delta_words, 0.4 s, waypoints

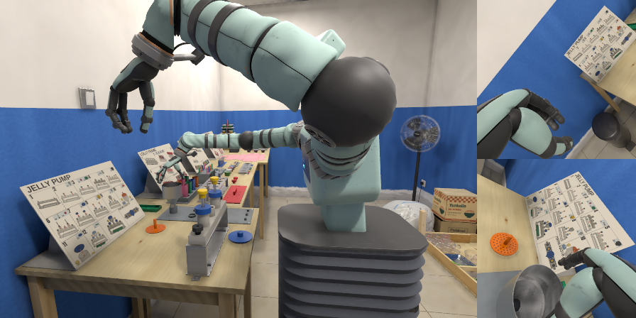R -322 306 1144, 0 100 0, -85 0 -52, 81, tips 13 -18 99, 18 94 102, 3 97 101. L -182 21 445, -1 100 0, 97 0 -24, 20, tips 12 -23 104, 17 -56 106, 3 -55 105. Base. Camera 467, 0 18 98, 100 2 0

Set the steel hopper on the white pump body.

R left 1 down 27 tipaway 0t500504502i500497501m500498501 L right 0 close 1t500500500m500499500
